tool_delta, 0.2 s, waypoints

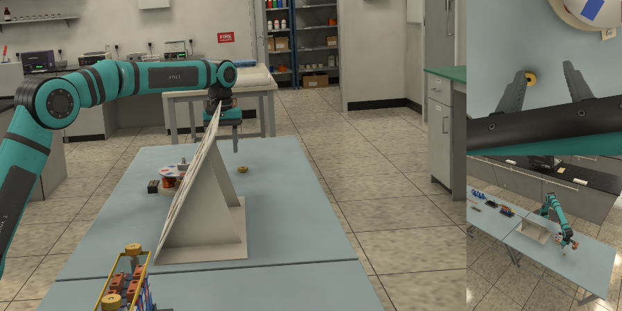R -55 401 1786, 0 100 0, -99 0 12, 52. Base. Camera 488, -2 23 97, 100 8 0

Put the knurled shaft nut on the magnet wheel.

R467468520500500477500
